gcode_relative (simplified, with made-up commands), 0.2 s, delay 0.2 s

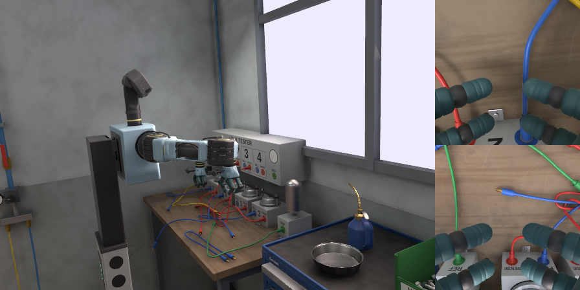R 399 -200 200, -1 0 -100, 0 100 0, 23, tips 18 -20 109, 19 20 109, -19 20 109, -19 -20 109. L 495 403 64, -8 1 -100, 11 99 1, 23, tips 19 20 109, 19 -20 109, -19 -20 109, -19 20 109. Base. Camera -250 -1458 674, 42 89 -17, 89 -44 -7

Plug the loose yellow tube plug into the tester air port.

T1 G91 G1 X0.1 Y-0.3 Z-0.1 A0.0 B0.0 C0.0 S23.0
T2 G91 G1 X-28.1 Y-28.2 Z-0.8 A-0.5 B-1.2 C-14.1 S23.6
